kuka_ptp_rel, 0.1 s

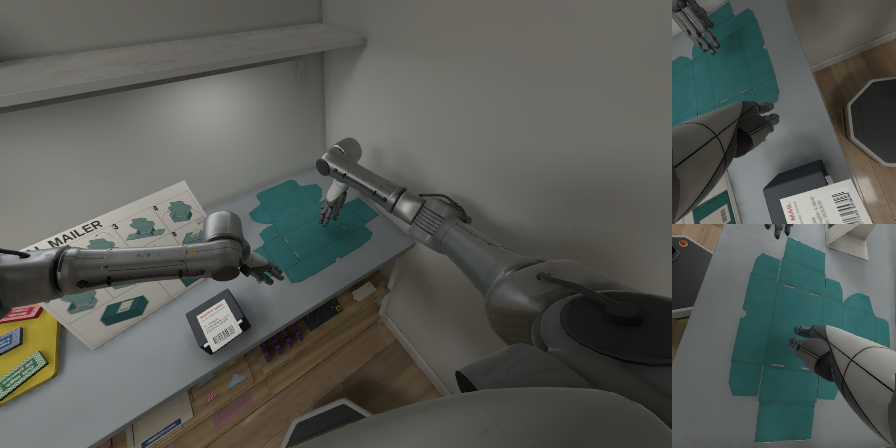R joints 50 28 -38 66 54 -92 -50, 709 -276 94, -8 -54 -84, 11 83 -54, 38, tips 30 105 101, 29 152 108, 5 166 110, -19 157 105. L joints 68 42 -90 114 65 -68 33, 503 98 92, -29 45 -85, -45 72 53, 38, tips 30 -105 101, 28 -152 108, 5 -165 110, -19 -157 105. Torso joints 825. Base. Head -19 48. Camera 132 -25 722, 63 -22 -74, -32 -95 0

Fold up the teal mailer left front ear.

R: PTP_REL {A1 0.04, A2 -0.18, A3 -0.12, A4 -0.45, A5 -0.07, A6 0.30, A7 -0.17}
R: GRIP(37.9)
L: PTP_REL {A1 -0.05, A2 0.04, A3 -0.03, A4 -0.01, A5 -0.04, A6 0.05, A7 -0.04}
L: GRIP(37.7)
